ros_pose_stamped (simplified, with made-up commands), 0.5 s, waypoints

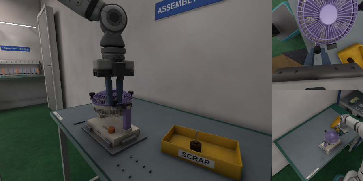R 400 -323 167, 0 0 -100, 90 -43 0, 19. Base. Camera 98 -593 275, 83 53 -19, 54 -84 1
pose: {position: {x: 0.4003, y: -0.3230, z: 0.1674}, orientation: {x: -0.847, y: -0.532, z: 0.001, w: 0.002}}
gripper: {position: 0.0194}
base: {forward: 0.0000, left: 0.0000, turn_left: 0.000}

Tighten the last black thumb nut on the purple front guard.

pose: {position: {x: 0.3972, y: -0.3176, z: 0.1671}, orientation: {x: -1.000, y: 0.031, z: 0.002, w: 0.001}}
gripper: {position: 0.0101}
